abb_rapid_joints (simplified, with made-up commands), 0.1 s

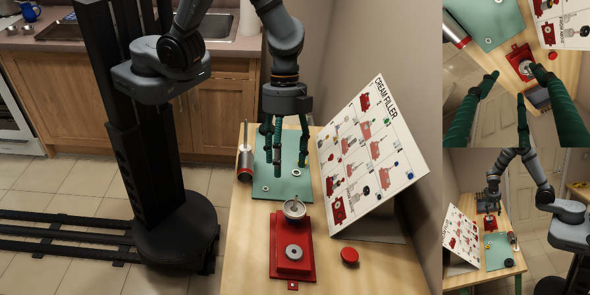R joints 6 -15 20 124 -44 33 73, 583 -40 1046, 25 -24 -94, 67 74 -1, 80. Torso joints 856. Base. Camera 863 -567 1615, -51 55 -66, 75 66 -2
MoveAbsJ [5.6,-14.5,20.2,123.8,-43.9,32.9,73.1], v10, fine, tool0;
g_MoveTo 80.1;
Set_torso [856.5];
Set_base [0.0,0.0,0.0];

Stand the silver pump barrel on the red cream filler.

MoveAbsJ [2.8,-17.6,18.4,133.5,-67.3,30.6,82.9], v400, fine, tool0;
Set_base [-0.1,0.0,0.0];
